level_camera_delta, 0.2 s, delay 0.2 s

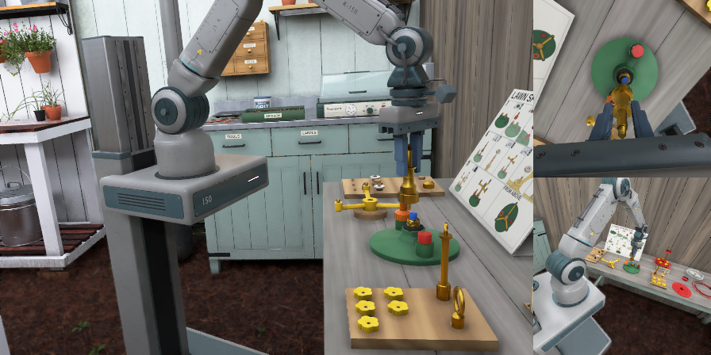R 260 209 817, 1 100 0, -86 1 -51, 25. Base. Camera 365, -2 25 97, 100 7 0

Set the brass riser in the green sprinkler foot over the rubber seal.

R496504491500494500475 B500500500
